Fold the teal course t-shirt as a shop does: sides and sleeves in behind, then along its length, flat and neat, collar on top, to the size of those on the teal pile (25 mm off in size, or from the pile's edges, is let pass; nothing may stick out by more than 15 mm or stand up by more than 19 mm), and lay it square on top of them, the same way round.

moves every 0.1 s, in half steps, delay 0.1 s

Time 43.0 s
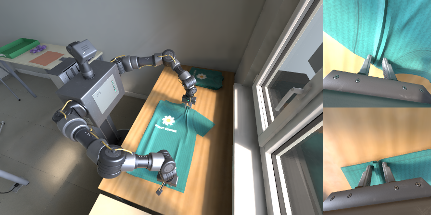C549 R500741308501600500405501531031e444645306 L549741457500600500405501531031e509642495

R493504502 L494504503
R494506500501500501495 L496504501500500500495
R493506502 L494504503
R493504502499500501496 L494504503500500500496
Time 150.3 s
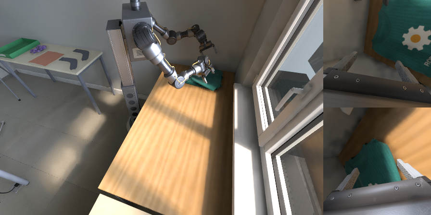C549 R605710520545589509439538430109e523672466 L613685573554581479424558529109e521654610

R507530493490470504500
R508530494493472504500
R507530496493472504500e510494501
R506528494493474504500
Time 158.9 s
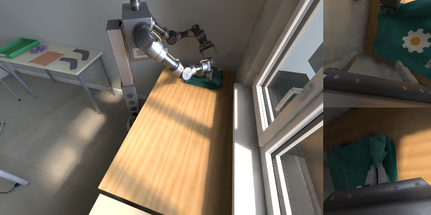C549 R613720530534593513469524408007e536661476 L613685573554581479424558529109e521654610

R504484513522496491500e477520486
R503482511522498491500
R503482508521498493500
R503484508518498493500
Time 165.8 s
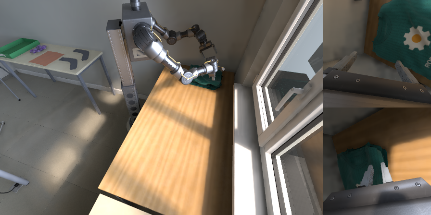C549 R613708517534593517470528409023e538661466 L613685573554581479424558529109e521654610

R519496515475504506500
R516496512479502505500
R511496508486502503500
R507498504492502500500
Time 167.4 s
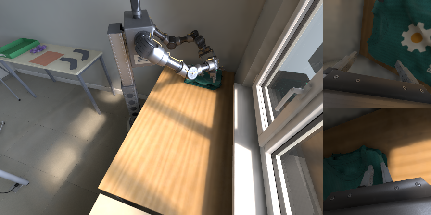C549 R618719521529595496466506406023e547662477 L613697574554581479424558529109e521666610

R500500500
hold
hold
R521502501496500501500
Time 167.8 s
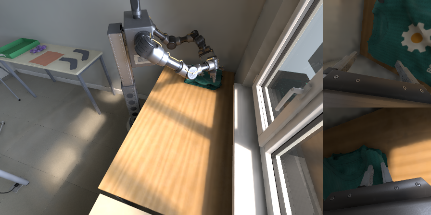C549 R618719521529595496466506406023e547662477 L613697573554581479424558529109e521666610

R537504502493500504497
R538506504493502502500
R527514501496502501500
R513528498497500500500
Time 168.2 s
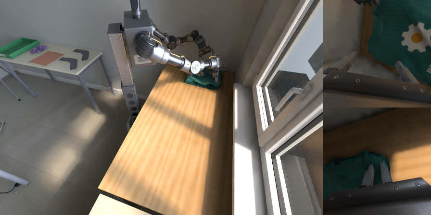C549 R624721521528596492465502406020e551654482 L613697574554581479424558529109e521666610

R504538499
R499542499
R500532500
R499522501 L500500500
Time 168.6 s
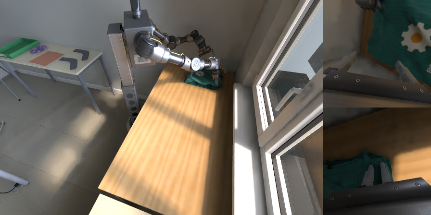C549 R625728521527596491465501406020e552651486 L613697573554581479424558529109e521666610

R500516500
R499514499
hold
hold
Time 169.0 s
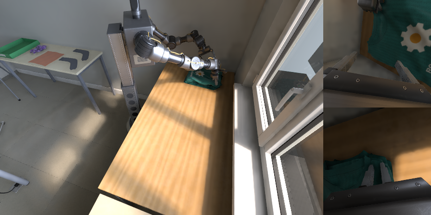C549 R626729521528596491465502406019e552650487 L613696573554581479424558529109e521666610

hold
R497502497
R497492497
R494478500
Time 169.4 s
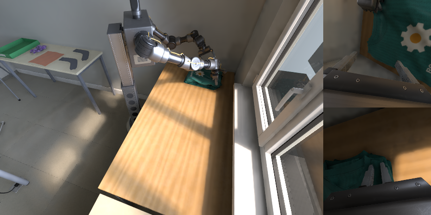C549 R625728521528596491465501406020e552651486 L613697573554581479424558529109e521666610

R490464502
R480462503
R472470503
R468490505
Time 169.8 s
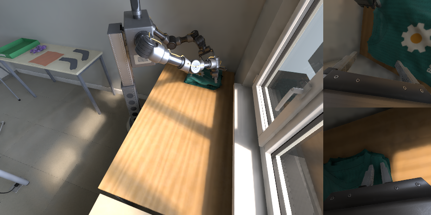C549 R623722522528596491465501406020e551653483 L613697573554581479424558529109e521666610

R469508506
R477524503
R487532502
R494536500
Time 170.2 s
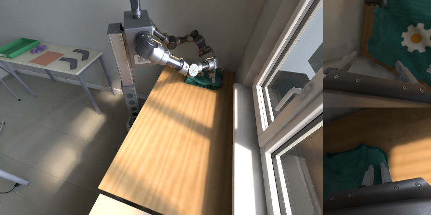C549 R617724523528596491465501406020e548659480 L613697573554581479424558529109e521666610

R497532500
R499522501
R499516499
R499516499
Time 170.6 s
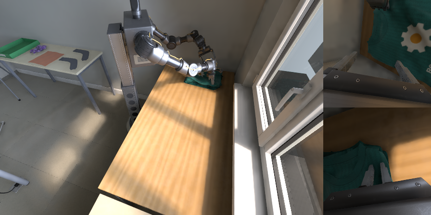C549 R617728523528596491465501406019e548659481 L613696573554581479424558529109e521666610

hold
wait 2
R499506499
R497494500
R494480500
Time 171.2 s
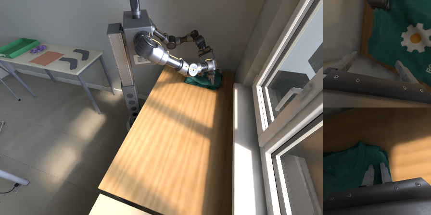C549 R617728523528596491465502406019e548659481 L613697573554581479424558529109e521666610

R490468502
R482464505e486518500
R473470507
R469490509
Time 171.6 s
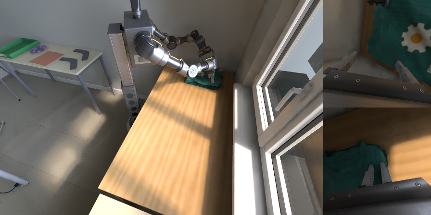C549 R615723523528596491465501406020e546661480 L613697573554581479424558529109e521666610

R470508510
R477526506
R487532504
R494534500
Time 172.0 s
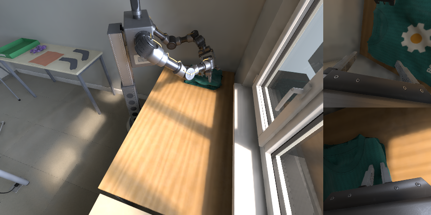C549 R609723525528596491465501406020e542666480 L613697573554581479424558529109e521666610

R499530501
R500522500
R500516500
hold
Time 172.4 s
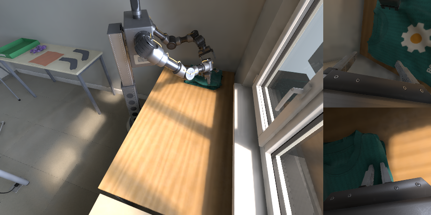C549 R609728525528596491465501406019e543666480 L613697573554581479424558529109e521666610

hold
hold
R499504499
R499492499
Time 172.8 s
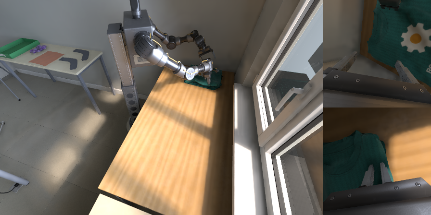C549 R609729525528596491465501406019e543666480 L613697573554581479424558529109e521666610

R496478499
R490466502
R482464505
R473472507
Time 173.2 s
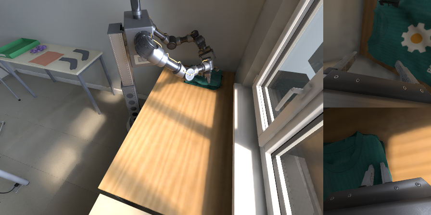C549 R608725525527596491465501406020e541667480 L614697573554581479424558529109e521666610

R469490509
R470508508
R477522506
R486530503
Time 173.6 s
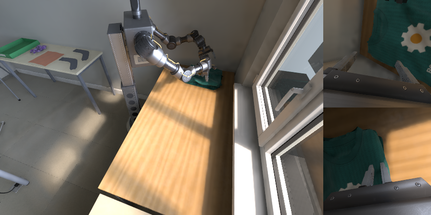C549 R602722527528596491465501406020e537671482 L613697573554581479424558529109e521666610

R494534500
R499530499
R501522499
R500514500
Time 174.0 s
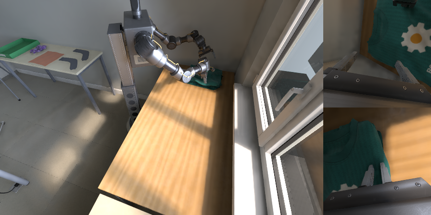C549 R600728527528596491465501406020e537671480 L613697573554581479424558529109e521666610

hold
hold
R500508500
hold
hold
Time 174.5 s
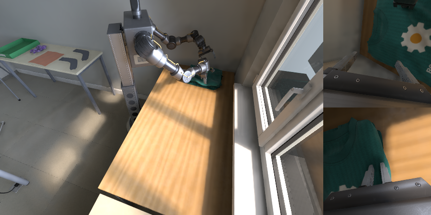C549 R601729527528596491465501406019e537671479 L613697573554581479424558529109e521666610

R500498500
R499488501
R496474501
R490464504
R482464510
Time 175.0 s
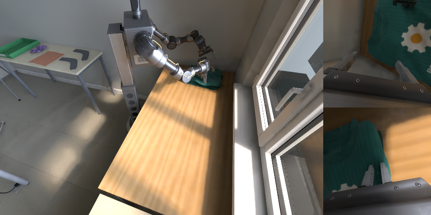C549 R600727528527596491465501406020e536672481 L613697573554581479424558529109e521666610

R475474515
R471490516
R471508516
R478526512
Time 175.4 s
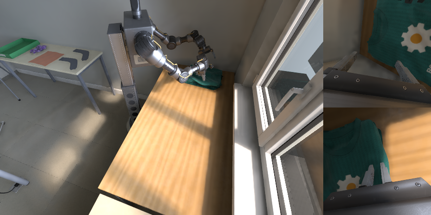C549 R596721530528596491465501406020e532674485 L613697573554581479424558529109e521666610

R487536504
R494536500
R500530500
R500522500
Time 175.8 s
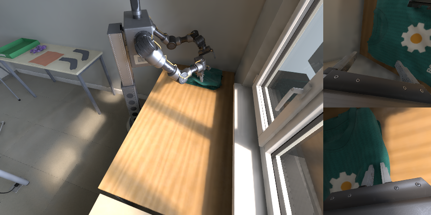C549 R592727532528596491465501406020e531675483 L613697573554581479424558529109e521666610

R500514500
hold
hold
hold
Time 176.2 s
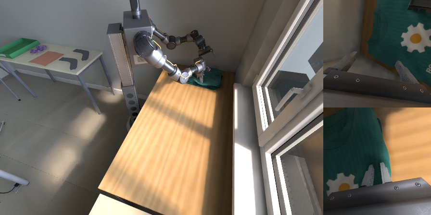C549 R593729532528596491465501406020e532675482 L613696573554581479424558529109e521666610

R499504499
R499494499
R500476500
R500458500500500500514
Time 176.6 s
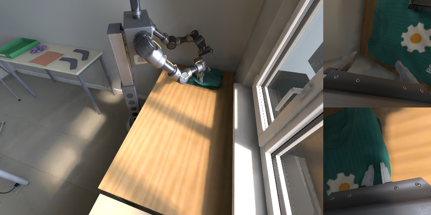C549 R592729532528596491465501406020e532675482 L613697573554581479424558529109e521666610

R500446497
R500442494500500500536
R503444491
R503452489
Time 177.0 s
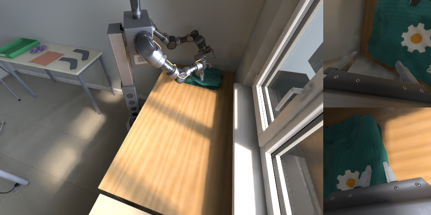C549 R593719531528596492465502406042e528676488 L613697573554581479424558529109e521666610

R503470491e486506509
Re488512486
Re493514476
Re494514477
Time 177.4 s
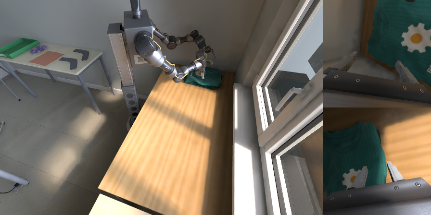C549 R593712530527596491465502406056e525677491 L613697573554581479424558529109e521666610

Re494512477
hold
Re497508480
hold
